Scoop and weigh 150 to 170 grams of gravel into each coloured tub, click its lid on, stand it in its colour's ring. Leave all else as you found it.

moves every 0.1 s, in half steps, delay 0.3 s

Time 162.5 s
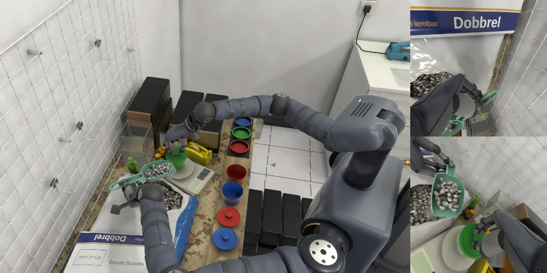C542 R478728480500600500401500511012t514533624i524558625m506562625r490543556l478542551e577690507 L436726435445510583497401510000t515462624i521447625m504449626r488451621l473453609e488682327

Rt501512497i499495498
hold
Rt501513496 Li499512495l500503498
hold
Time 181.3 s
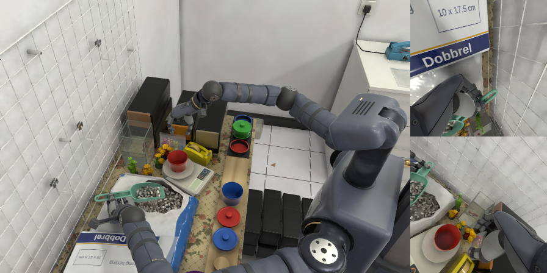C542 R481715493494600499401495515045t515517625i524576625m506576625r490540566l479539560e583687511 L427732423456508590511402514000t515461624i520447625m505449626r488451620l473453608e491683318

L525470555503488495500r500501500l500503499
L518468558501490498500
L513474543499492502500
L509484524
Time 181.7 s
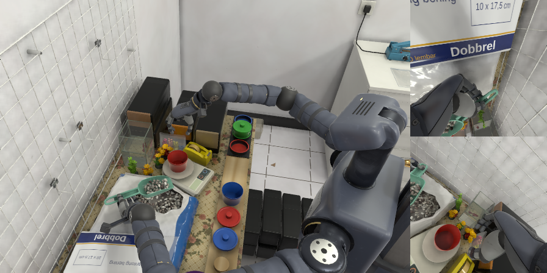C542 R481715493494600499401495515045t515517625i524576625m506576625r490540566l479539560e583687511 L434731425450510586498401510000t515461624i520447625m505449626r488451620l473453608e491683318

L504492509
hold
hold
hold
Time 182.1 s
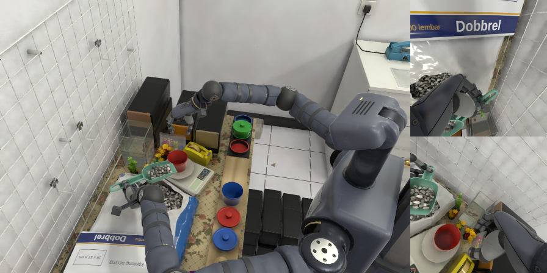C542 R481715494494600499401495515045t515517625i524576625m506576625r490540566l479539560e583687511 L437726435445510583498401510000t515461624i520447625m505449626r488450621l473453608e488681326

Lt502473488r500503499
hold
L501498503
L501496510499498502500
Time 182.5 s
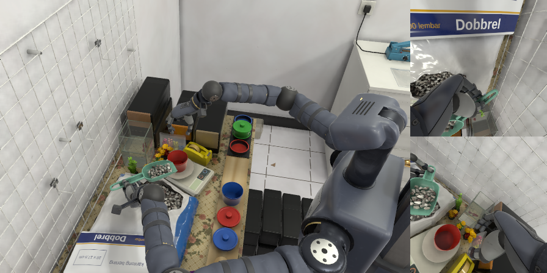C542 R481715493494600499401495515045t515517625i524576625m506576625r490540566l479539560e583687511 L437726435445510583498401510000t515461624i520447625m505449626r488450621l473453608e488681326

L501492522497496505500
L501488536496494507500
L504484547494492510500
L504484554493492512500
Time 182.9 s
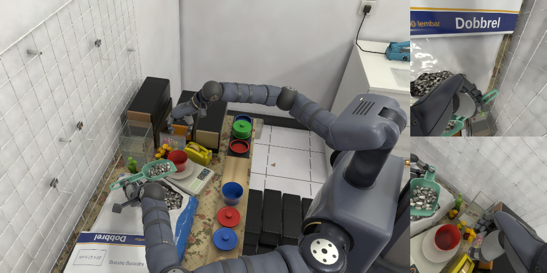C542 R481715493494600499401495515045t515517625i524576625m506576625r490540566l479539560e583687511 L437725437443510582499401511000t515461624i520447625m505449626r487451621l473453608e488681328

L504482554492492514500e497486566
L505480550492492516500e500482561
L506476539490494520500e501486555
L509474527486496522500
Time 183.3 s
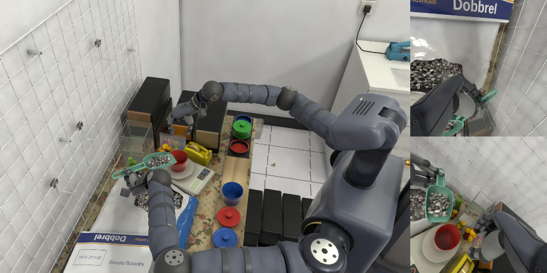C542 R481715493494600499401495515045t515517625i524576625m506576625r490540566l479539560e583687511 L437722447438509578507402517000t515461624i520447625m505449626r487451621l473453608e487680341

L515470518484498526500
L518470513485498528500
L517472511486500527500
L516476508486500522500
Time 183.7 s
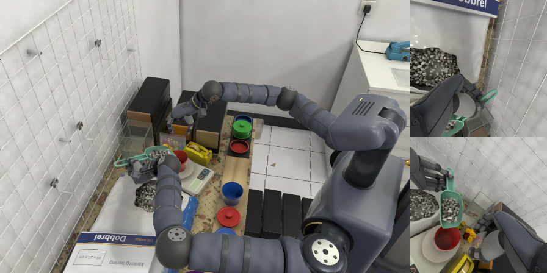C542 R481715493494600499401495515045t515517625i524576625m506576625r490540566l479539560e583687511 L438717454435506576520405526000t515461624i520447625m505449626r487451621l473453608e487677349

L516478508488500519500
L515482507491498515500
L512484507492498514500
L512486507493500512500
